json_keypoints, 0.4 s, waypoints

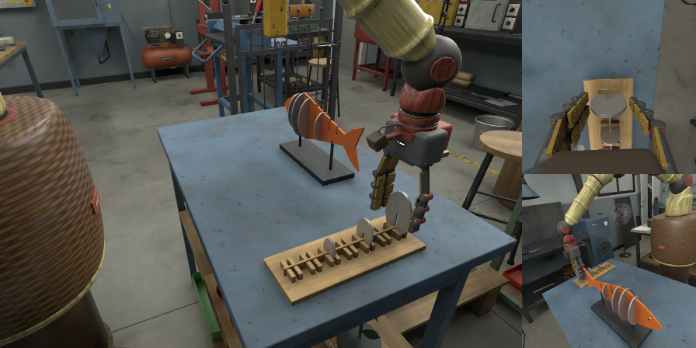R 766 -186 70, 0 1 -100, 15 -99 -1, 74. Base. Camera 375 -613 459, 23 84 -50, 96 -29 -3
{"arm": {"points": [767.0, -186.8, 190.4, 759.6, -139.6, 70.8, 773.2, -232.3, 70.0]}, "base": [0.0, 0.0, 0.000]}

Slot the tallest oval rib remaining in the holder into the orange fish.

{"arm": {"points": [766.4, -186.2, 191.1, 761.2, -152.5, 71.3, 771.0, -218.4, 70.9]}, "base": [0.4, -0.4, 0.000]}
